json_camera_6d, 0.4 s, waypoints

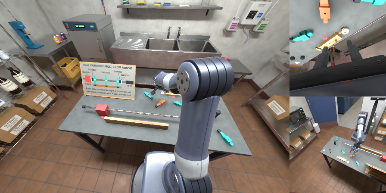R 151 -52 770, 28 25 93, -84 -40 36, 47. Base. Head 8 48. Camera 1525, 0 -67 -74
{"arm": {"position": [0.151, -0.052, 0.770], "rotation": [-0.463, 0.882, -0.092, -0.840, -0.403, 0.364], "gripper": 0.047}, "base": [0.000, 0.000, 0.000], "head": [0.140, 0.838]}

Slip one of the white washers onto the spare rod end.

{"arm": {"position": [0.158, -0.080, 0.864], "rotation": [-0.559, 0.793, 0.242, -0.613, -0.592, 0.523], "gripper": 0.047}, "base": [0.000, 0.000, 0.000], "head": [0.139, 0.838]}
